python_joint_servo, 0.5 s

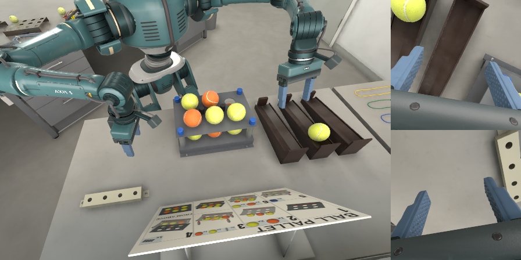R joints 102 62 -105 113 93 -92 -3, 399 -303 162, -8 -12 -99, 80 -60 0, 70. L joints 96 36 -93 82 86 -76 31, 597 180 207, 29 -8 -95, -26 -97 0, 80. Torso joints 394. Base. Camera 791 -307 626, -53 31 -79, 57 82 -6
right.servo_j([1.778, 1.088, -1.826, 1.976, 1.620, -1.609, -0.049])
right.gripper.move(0.070)
left.servo_j([1.678, 0.632, -1.621, 1.423, 1.497, -1.328, 0.546])
left.gripper.move(0.080)
torso.move(0.394)
base.move(0.000, 0.000, 0.000)

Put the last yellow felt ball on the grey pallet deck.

right.servo_j([1.779, 1.088, -1.826, 1.976, 1.621, -1.610, -0.050])
left.servo_j([1.559, 0.593, -1.560, 0.981, 1.591, -1.136, -0.063])
